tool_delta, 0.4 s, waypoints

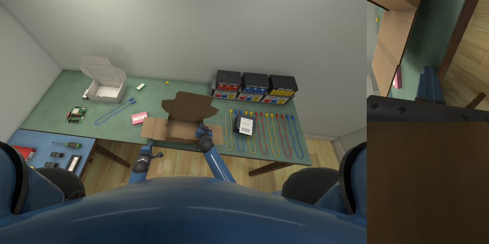R 121 830 417, -1 55 84, -96 -25 15, 7. L -209 856 297, 1 62 79, -1 79 -62, 0. Base. Head 0 62. Camera 881, 0 88 47, 100 0 0

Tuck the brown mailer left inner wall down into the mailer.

R504500502503499496493 L497465528507500500501 B500500500
